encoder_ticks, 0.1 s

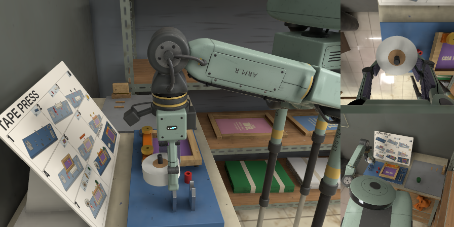R joints -70 108 77 85 72 105 -4, 706 226 971, -2 0 -100, -27 -96 1, 72. Torso joints 584. Base. Camera 864 661 1311, -31 -86 -42, -94 34 0
1248,3274,2921,3019,2870,3245,2003,72,584,0,0,2048

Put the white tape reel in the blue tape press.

1336,3300,2993,2917,2858,3311,2024,62,584,0,0,2048
